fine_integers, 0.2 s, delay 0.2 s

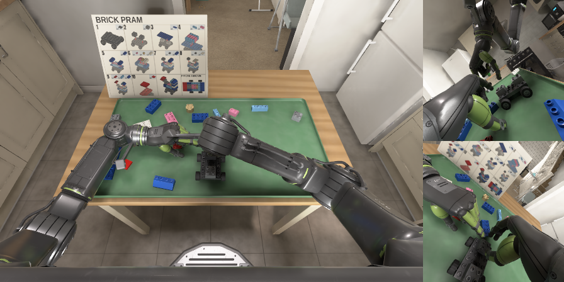R 426 2 93, 1 -1 -100, 100 1 1, 27, tips 15 25 125, 24 67 126, 6 68 125, -10 40 66, -21 39 60. L 437 70 52, 0 -69 -72, 0 72 -69, 52, tips 15 -1 125, 15 -92 127, 7 -43 74, -10 -40 66, -21 -39 59. Base. Head 0 55. Camera 94 1 595, 57 0 -82, 0 -100 0
42647,245,9299,22044,22195,66,2735,1502,2518,12452,2389,6738,12567,601,6768,12537,-985,3973,6591,-2101,3876,5991,43707,6983,5247,-48,29137,-11650,5175,1504,-119,12459,1515,-9241,12693,658,-4347,7440,-988,-4021,6613,-2130,-3924,5937,0,0,0,-3,9613

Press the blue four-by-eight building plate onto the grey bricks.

42778,-1775,10495,16623,26388,375,1226,1511,3379,12405,2340,5918,12519,601,6079,12535,-989,3981,6585,-2078,3865,5998,43174,13795,7603,-51,30050,-8984,3781,1526,-1136,11262,1535,-8310,11502,632,-4386,7465,-994,-4014,6648,-2063,-3928,5930,8,14,-1,23,9601
